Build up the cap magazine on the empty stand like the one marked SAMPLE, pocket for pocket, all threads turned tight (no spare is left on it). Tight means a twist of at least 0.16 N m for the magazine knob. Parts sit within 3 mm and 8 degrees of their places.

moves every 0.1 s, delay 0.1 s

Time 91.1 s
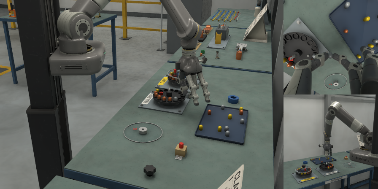C524 R552639575503600495549494413010t500482675i530598675m500515677r470598675e494503620

R486508531e487499513
R492516518500498500500
R497516508
R499511502
R499506500m500484494
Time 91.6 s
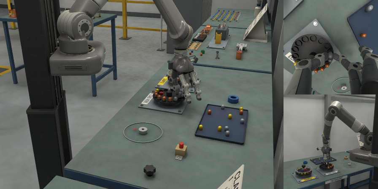C524 R547645587503600495552494415010t500481675i530595676m500515677r470597676e488503627

hold
hold
Rm500484493
hold
Rt500510497m500485494
Rm500486494
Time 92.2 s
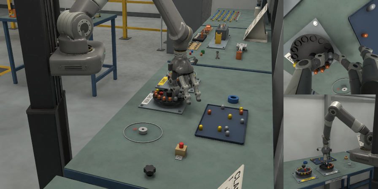C524 R546646587503600495552494415010t500482675i530595676m500515678r470597676e489503627

hold
Rt500509496m500487494
R500502500t500508497m500488495
R500504499
R500504499
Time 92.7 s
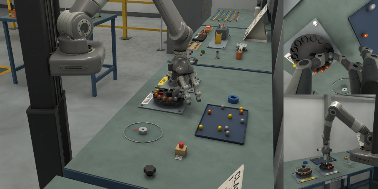C524 R546646587503600495552494415010t500482675i530595676m500515678r470597676e489504627

R500504500
R500504501
R500504500
hold
R500501500
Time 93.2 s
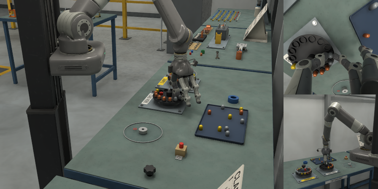C524 R546649587503600495552494415010t500482675i530595676m500515678r470597676e491505627

hold
hold
R500501499t500506498m500490497
Rt500502499m500497499
Rt500499500m500501500
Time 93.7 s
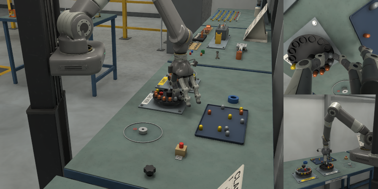C524 R546649587503600495552494415010t500482675i530595676m500515678r470597676e491505627

Rt500498500m500502500
Rt500497500m500503500
R500499500t500495500m500504500
R501490499t500490500i500514492m500508500r500513492
R504481498500499500500i500520488r500517490
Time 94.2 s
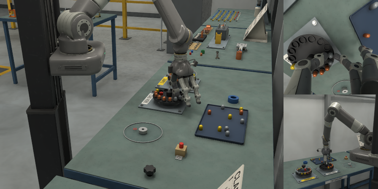C524 R547649587503600495552495415017t500479675i530595676m500519678r470597676e491505627

R516477491500495501500t500495500i500520487m500505500r500516490
R530479482500491501500i500515489r500515489
R541490476500488500500i500511492r500511491
R546500472500487500500r500508493
R547505472500486500500i500503497r500504496e534522478
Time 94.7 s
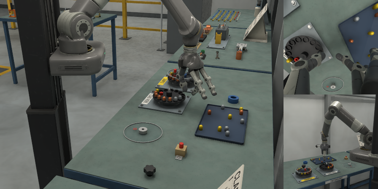C524 R559639580503600496562495422032t500471675i530621660m500526678r470620661e494503621

R547505473500486500500i500501499e532523477
R547505473500486499500i500502498r500502499e530523473
R546504472501486499500i500503497e528523471
R544505473501487499500i500504496
R541508477500488499500
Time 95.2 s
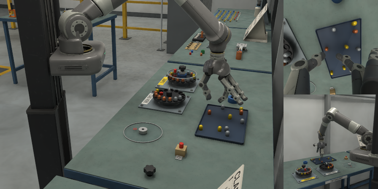C524 R585641564503600497581496442032t500471675i530622659m500526678r470626656e512517607

R529515484500492498500
R517520491500496498500
R507517496500498499500
R502512500500499499500
hold
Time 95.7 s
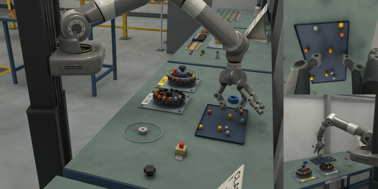C524 R598649556503600498588496454032t500471675i530622660m500526678r470625657e521529596

R499502500
R500500500
hold
hold
hold
R500506500t500508500i500503497m500492500
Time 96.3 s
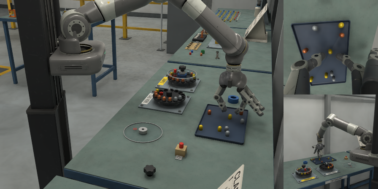C524 R598651556505600498589495454032t500471675i530622660m500526678r470625657e521529596

R500512500t500511500m500489500
R500514499t500502500m500499499
R501513500t500506499i500502498m500491497r500498502
R500510500t500503500i500504496m500496500r500499500
R500506500t500504500i500504496m500497501
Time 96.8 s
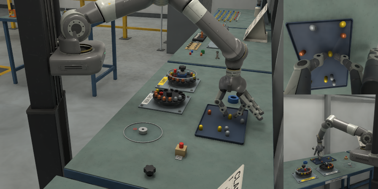C524 R599657556504600498589495454018t500478675i530621661m500519677r470625657e522533596

R500502500t500501500m500500501
Rt500508497i500502498m500488494r500501499
Rt500514494i500498502m500477489r500498501
R500499500t500515494i500494504m500477489r500495504
R500491500t500516493i500493505m500477489r500494504
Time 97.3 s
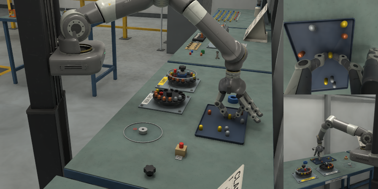C524 R598658556504600498589495454009t500481675i530618663m500514676r470617663e523534596

R498482501i500493505r500496503
R490474507500501500500i500492505r500498501
R481471514t500515494i500492505e483471518
R471477522500502500500i500493504r500501500
R464487528500503500500i500493504
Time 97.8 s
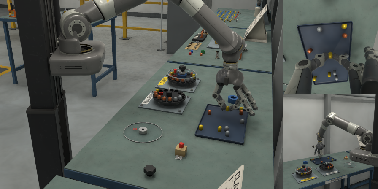C524 R594648559505600498588495453009t500482675i530607671m500514676r470606672e518524600

R461493529500503501500
R461493529500503501500i500495502r500499500
R461493529500503501500r500496502
R460493529500503501500i500497501r500495503
R461493529500503501500i500497501r500494503e472482521
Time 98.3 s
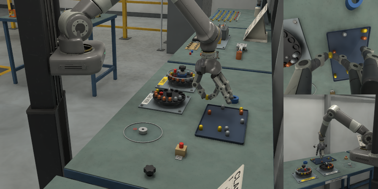C524 R573642575506600497585494448009t500482675i530598675m500514676r470605671e504508612

R462494528500503501500
R465497527500503501500
R469501523500502501500r500497501
R479509515r500496501
R489516509500501501500
